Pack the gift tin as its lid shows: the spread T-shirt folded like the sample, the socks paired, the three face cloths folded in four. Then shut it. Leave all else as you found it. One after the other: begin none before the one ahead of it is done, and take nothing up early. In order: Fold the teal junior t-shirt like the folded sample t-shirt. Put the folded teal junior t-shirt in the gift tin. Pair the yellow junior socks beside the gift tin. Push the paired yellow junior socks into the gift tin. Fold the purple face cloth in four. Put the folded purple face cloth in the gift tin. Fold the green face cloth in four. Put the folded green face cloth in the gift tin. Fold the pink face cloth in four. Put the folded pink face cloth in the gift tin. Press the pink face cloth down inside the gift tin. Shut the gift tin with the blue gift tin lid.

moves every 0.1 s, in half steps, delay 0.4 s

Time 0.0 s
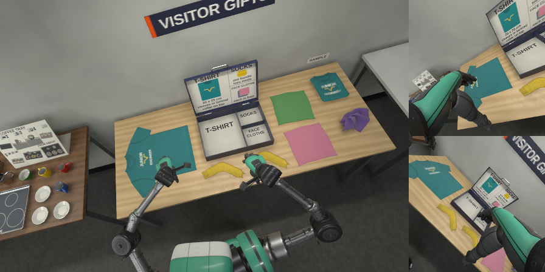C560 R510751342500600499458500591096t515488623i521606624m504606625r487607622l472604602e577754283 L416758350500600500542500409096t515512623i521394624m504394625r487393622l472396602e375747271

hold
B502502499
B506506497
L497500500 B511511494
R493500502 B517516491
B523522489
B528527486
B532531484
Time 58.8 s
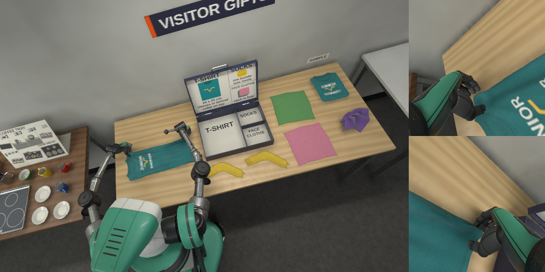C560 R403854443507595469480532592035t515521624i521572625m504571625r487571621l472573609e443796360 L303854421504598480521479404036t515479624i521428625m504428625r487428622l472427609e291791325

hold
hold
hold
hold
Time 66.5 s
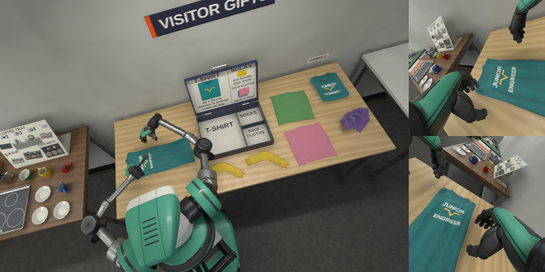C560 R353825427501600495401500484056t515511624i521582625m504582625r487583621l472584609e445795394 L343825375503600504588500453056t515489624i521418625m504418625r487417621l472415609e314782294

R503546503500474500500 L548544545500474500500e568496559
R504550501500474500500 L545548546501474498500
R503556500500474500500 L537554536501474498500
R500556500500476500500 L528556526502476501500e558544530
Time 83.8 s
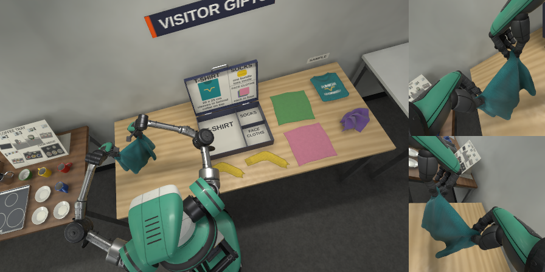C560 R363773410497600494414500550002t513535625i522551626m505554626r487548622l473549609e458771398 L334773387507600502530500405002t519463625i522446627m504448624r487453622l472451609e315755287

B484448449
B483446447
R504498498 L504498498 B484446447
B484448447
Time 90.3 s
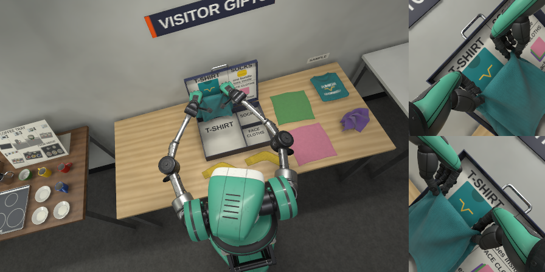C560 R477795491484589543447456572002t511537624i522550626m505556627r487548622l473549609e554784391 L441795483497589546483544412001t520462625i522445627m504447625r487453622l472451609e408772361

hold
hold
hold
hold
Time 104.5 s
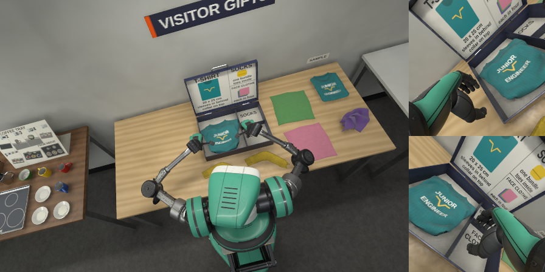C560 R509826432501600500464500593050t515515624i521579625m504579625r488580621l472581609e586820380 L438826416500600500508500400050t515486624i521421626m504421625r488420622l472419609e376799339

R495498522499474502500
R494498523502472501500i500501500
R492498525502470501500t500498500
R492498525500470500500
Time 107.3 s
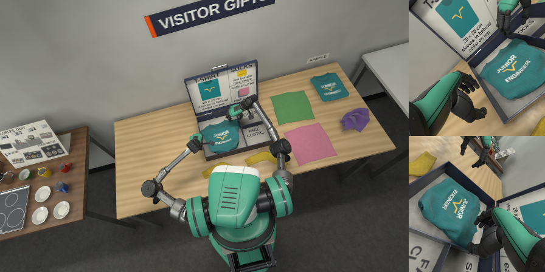C560 R493832461499599510401500489046t515516624i521577625m504577625r488578621l472580609e556811395 L438826416500600500508500400050t515486624i521421626m504421625r488420622l472419609e376799339

L501500498498500499500
L508504496498502496500
L518510494495504491500
L528514492493504484500e500500500
L536516491491506480500e498498499
L544518487488508474500e500502500
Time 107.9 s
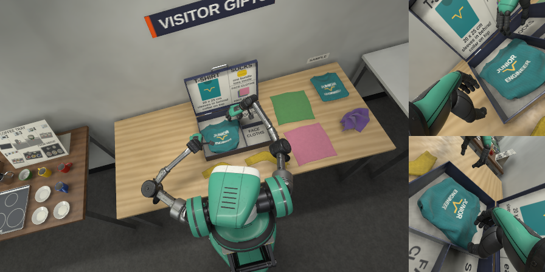C560 R493832462499599510401500489046t515516624i521577625m504577625r488578621l472580609e557812395 L439826416501600499508499400050t515486624i521421626m504421625r488420622l472419609e376800339

L554518482486508467500e502504501
L562518479482508462500e500506500
L569514477479506456500e500506500
L573506475477504450500e501506498
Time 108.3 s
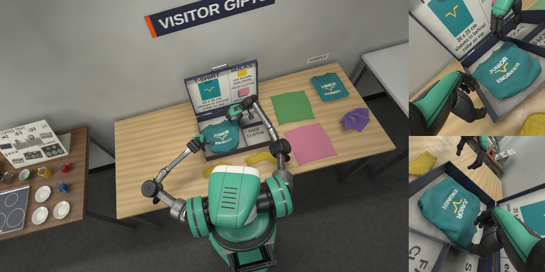C560 R493832462499599510401500489046t515516624i521577625m504577625r488578621l472580609e557812395 L446829414513599494503493400050t515486624i521421626m504421625r488420622l472419609e376800339

L576498475474500444500e501508498
L576488478470496439500e501510498
L574480483467490436500e500510500
L566468493463484432500e500510500
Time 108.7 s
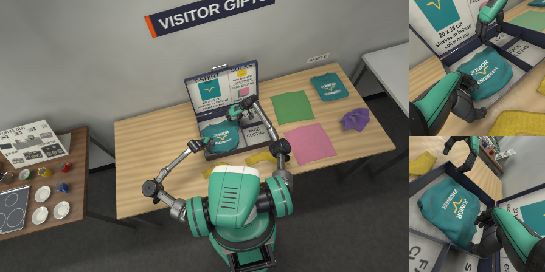C560 R493832462499599510401500489046t515516624i521577625m504577625r488578621l472580609e557812395 L460832409540589479494480402050t515486624i521421626m504421625r488420622l472419609e377801339

L556458505461478428500e500512497
L542450522458470426500e501510498
L526450540452464426500e501512498
L507456560448456428500e503514500
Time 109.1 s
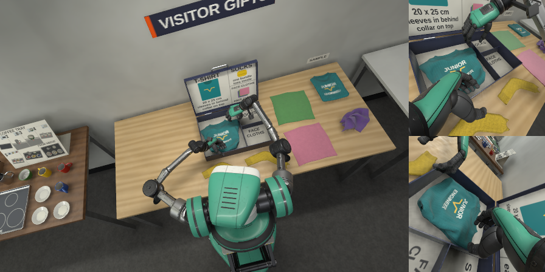C560 R493832461499599510401500489046t515516624i521577625m504577625r488578621l472580609e557812395 L478828404574558466486463408050t515486624i521421626m504421625r488420622l472419609e377803340

L488460576447452430500e503512500
L472464586447450432500e503512503
L461466590447450435500e506512505
L456468591446452437500e508512509
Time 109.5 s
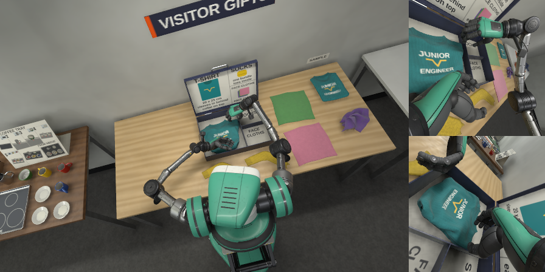C560 R493832461499599510401500489046t515516624i521577625m504577625r488578621l472580609e557812395 L486816411597501476481444419050t515486624i521421626m504421625r488420622l472419609e378805340

L455468588446452437500
L457472586446452440500
L470470579448450444500e527510530
L489472564452450452500e536514538
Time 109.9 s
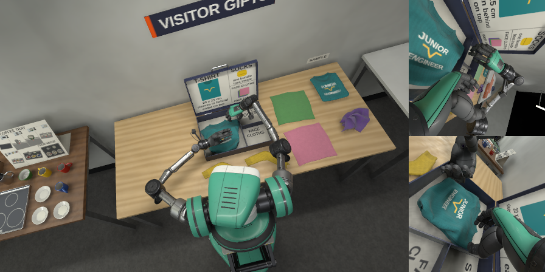C560 R493832462499599510401500489046t515516624i521577625m504577625r488578621l472580609e557812395 L480807431586454520475426437050t515486624i521421626m504421625r488420622l472419609e379808341

L507482542451456462500e541514542
L512490523453462469500e541510542
L509504511448464469500e542508537
L490528502434462463500e536502532
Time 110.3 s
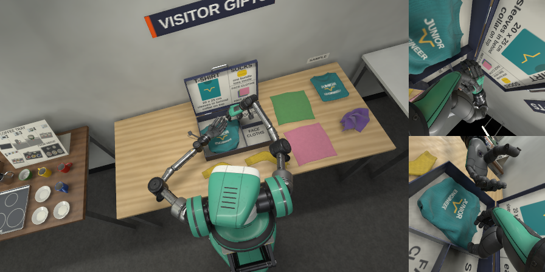C560 R493832462499599510401500489046t515516624i521577625m504577625r488578621l472580609e557811395 L470800450547441565461420455050t515486624i521421626m504421625r488420622l472419609e384810347

L460552498422458450500e520490519
L433568496418452436500e501482506
L418564492421446429500e488476495
L416558482425444427500e481476489
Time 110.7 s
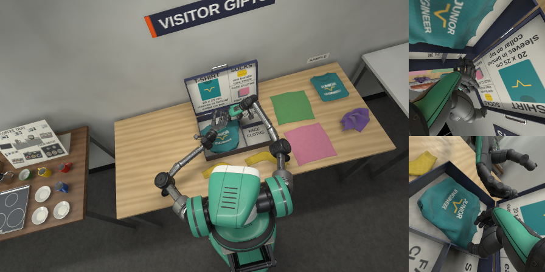C560 R493832462499599510401500489046t515516624i521577625m504577625r488578621l472580609e557812395 L470801456512464592451417474050t515486624i521421626m504421625r488420622l472419609e392812355

L425544474431444430500e477476486
L436532467437444435500e479476485
L451520462442446439500e480478486
L461508460445448444500e483478486
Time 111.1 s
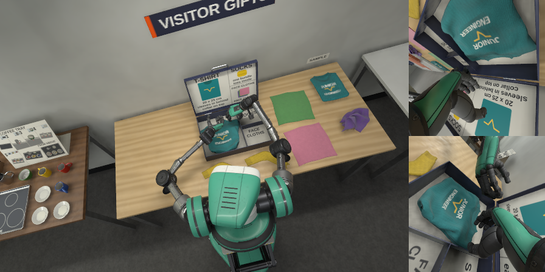C560 R493832462499599510401500489046t515516624i521577625m504577625r488578621l472580609e557812395 L455817455474524594421439494050t515486624i521421626m504421625r488420622l472419609e390807354

L468502460449452449500e485482487
L475490464455458454500e486484488
L481488466460462461500e488488490
L486484470464468465500e491488489
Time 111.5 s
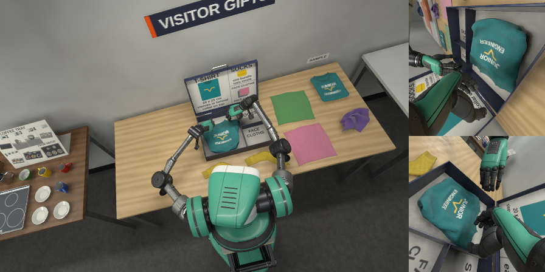C560 R493832462499599510401500489046t515516624i521577625m504577625r488578621l472580609e557812395 L442825446467574558406476478050t515486624i521421626m504421625r488420622l472419609e386803351

L489482473469472472500e491488489
L494482476474478475500e494490492
L494486482480482481500e494494495
R500498500 L496486489486486486500
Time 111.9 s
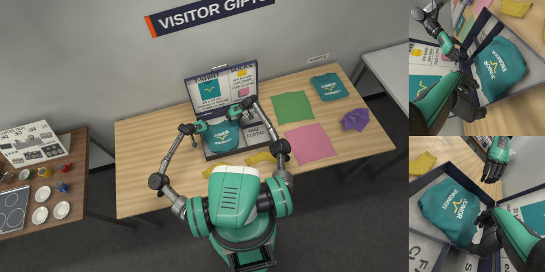C560 R493832462499599510401500489046t515516624i521577625m504577625r488578621l472580609e557812395 L437825437482596522411494454050t515486624i521421626m504421625r488420622l472419609e383800349

L496492492489492491500
hold
hold
L501500498
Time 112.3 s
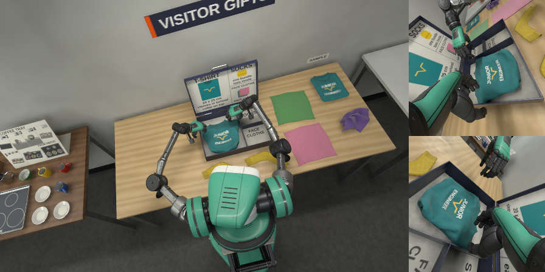C560 R493832462499599510401500489046t515516624i521577625m504577625r488578621l472580609e557812395 L436821432497600503419500441050t515486624i521421626m504421625r488420622l472419609e382798347

hold
hold
R499500502 L502500507500502500500t500497500i500501500r500502500l500501500
R497500503498498499500 L506502515502506501500t500492500i500504500m500502500
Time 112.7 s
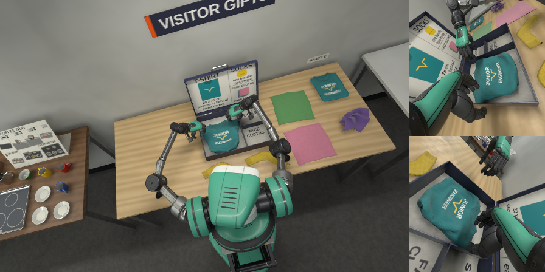C560 R493832462499599510401500489046t515516624i521577625m504577625r488578621l472580609e557812395 L436821431500600500421500439050t515486624i521421626m504421625r488420622l472419609e382798347

R496500505498496499500 L509504526502512501500t500497500i500501500m500501500
R493502505 L510508532502516501500t500501500i500501500m500502500
R492504506497496500500 L512512536503518500500
R492506506 L513516537504518501500
R492508506497496500500 L513520537503520503500
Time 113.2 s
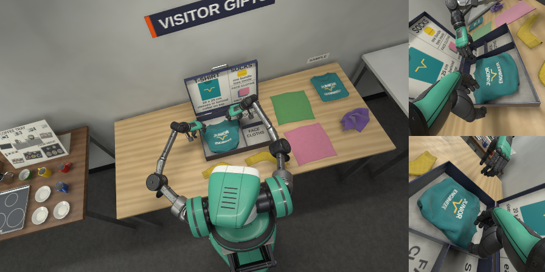C560 R493832462499600509401500488046t515516624i521577625m504577625r488578621l472580609e555811395 L437821433500600500419500442044t515481624i521423626m504422625r488422622l472419609e385798350

R494510508498496499500 L512524536503520503500
R494512508498496499500 L512526533504520501500
R492512506497496500500 L510528532504520501500
R492512506497496500500 L508528530503518503500
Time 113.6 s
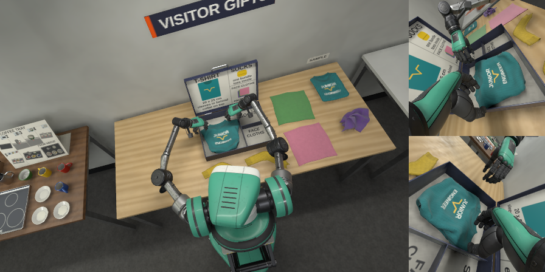C560 R491834463499600508401500485046t515516624i521577625m504577625r488578621l472580609e551809396 L439824441499600502412500453045t515483624i521423626m504423625r488422622l472420609e392799357

R493514505 L508530528503516503500
R493520505500496500500 L508536525502514501500
R493524505 L508540525500510500500
R495522503500496500500 L506540521500506500500
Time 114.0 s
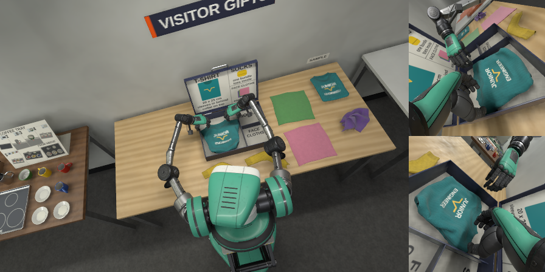C560 R490836465499600506402500482046t515516624i521577625m504577625r488578621l472580609e547806397 L442830448499600504406500467045t515483624i521423626m504423625r488422622l472420609e401800363

R496520502 L504536517502504501500
R496516502500498500500 L504528511502504501500
R499512502 L502518507
L500510503
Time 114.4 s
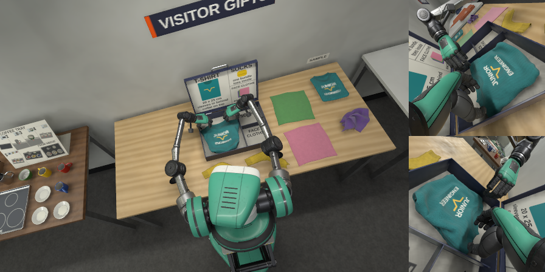C560 R489841466499600505402500480046t515516624i521577625m504577625r488578621l472580609e544806397 L443838454499600504403500475045t515483624i521423626m504423625r488422622l472420609e411800368

hold
hold
hold
R498504499 L500502500500502500500
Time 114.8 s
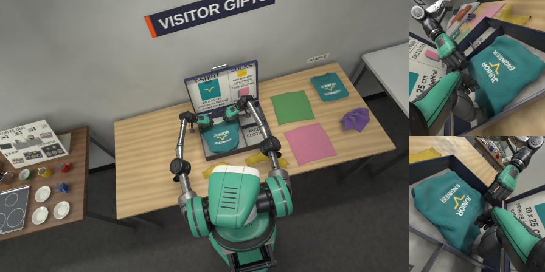C560 R488844466499600505402500478046t515516624i521577625m504577625r488578621l472580609e542806397 L444843456499600505403500478045t515483624i521423626m504423625r488422622l472420609e415801369

R498508499 L501508498
R500514497 L504512498
R500516497498500499500 L503518497
R498520496 L503520497
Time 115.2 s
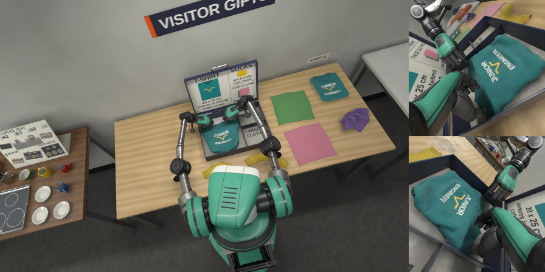C560 R488844466499600505402500478046t515516624i521577625m504577625r488578621l472580609e542806397 L444844456499600505402500478045t515483624i521423626m504423625r488422622l472420609e415801369

R498522496 L503522497498500499500
R498524496 L503522497
R500522497 L505524497
R498520496 L504520495
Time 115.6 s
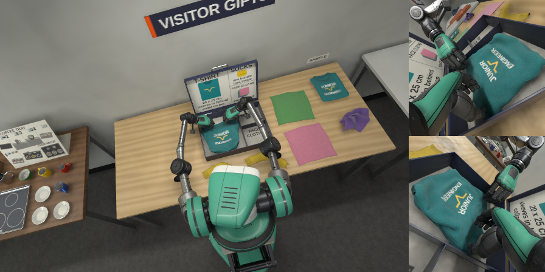C560 R488848466499600504402500478046t515516624i521577625m504577625r488578621l472580609e542808396 L444848455499600505402500479045t515483624i521423626m504423625r488422622l472420609e415803369

R498516496498500499500 L503516497
R500512497 L501512498
R500508497 L501510498
hold
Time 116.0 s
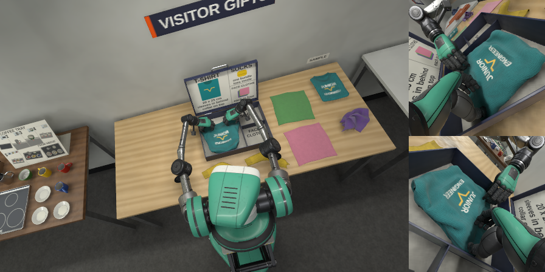C560 R487853465499600504402500478046t515516624i521577625m504577625r488578621l472580609e542811396 L445853455499600504402500479045t515483624i521423626m504423625r488422622l472420609e415806369

R500502500i500501500
hold
Li500499500
hold
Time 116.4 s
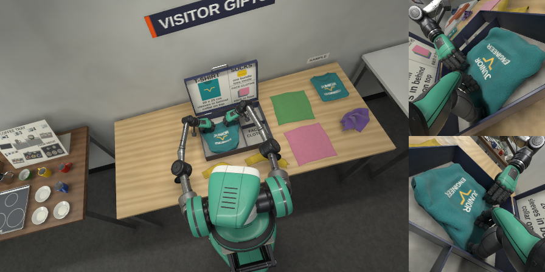C560 R487855465500600503402501478045t515516624i521576625m504577625r488578621l472580609e542811396 L445855454499600504402500479045t515483624i521423626m504423625r488422622l472420609e414807369

hold
R500504500 L500502500
R500506500 L500504500
hold
Ri500502501
R500506500500500500500
hold
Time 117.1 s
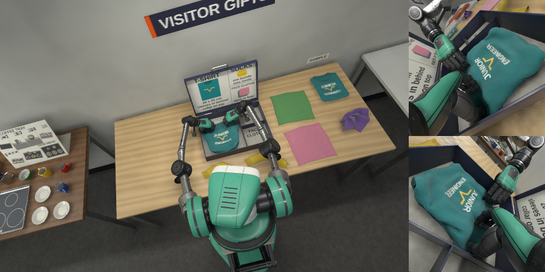C560 R487855465500600503402500478046t515516624i521577625m504577625r488578621l472580609e542811396 L445855454499600504402500479046t515483624i521423626m504423625r488422622l472420609e415807369

L500502500
hold
Ri501503500 L500504500i501500499
L500504500
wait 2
